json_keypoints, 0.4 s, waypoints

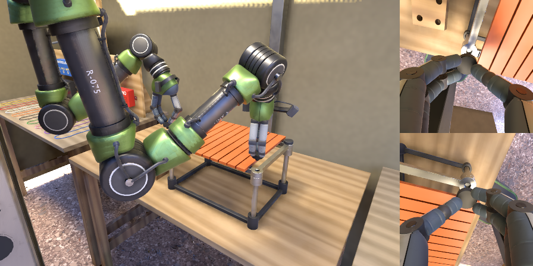R 471 -276 253, 0 0 -100, -80 -59 0, 12, tips 0 -14 144, 12 15 146, -12 15 146. L 378 42 266, 0 1 -100, 44 -90 -1, 12, tips 0 14 144, 12 -15 146, -12 -14 146. Base. Camera -12 -695 557, 53 75 -38, 81 -58 -1
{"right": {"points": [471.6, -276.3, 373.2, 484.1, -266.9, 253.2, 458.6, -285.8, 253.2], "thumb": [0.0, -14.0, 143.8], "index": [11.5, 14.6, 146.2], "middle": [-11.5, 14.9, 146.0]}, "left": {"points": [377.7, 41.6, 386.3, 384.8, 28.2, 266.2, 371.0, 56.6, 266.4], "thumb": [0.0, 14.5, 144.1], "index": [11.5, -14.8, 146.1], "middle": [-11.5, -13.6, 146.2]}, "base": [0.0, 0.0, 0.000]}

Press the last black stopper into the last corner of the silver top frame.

{"right": {"points": [470.2, -278.3, 366.7, 478.0, -272.5, 246.7, 461.8, -284.2, 246.7], "thumb": [0.0, -2.6, 138.9], "index": [11.5, 5.0, 142.6], "middle": [-11.5, 5.4, 142.4]}, "left": {"points": [378.7, 39.4, 369.3, 383.2, 31.3, 249.2, 374.5, 49.3, 249.4], "thumb": [0.0, 2.5, 139.1], "index": [11.5, -4.8, 142.2], "middle": [-11.5, -3.6, 142.2]}, "base": [0.1, 0.0, 0.000]}
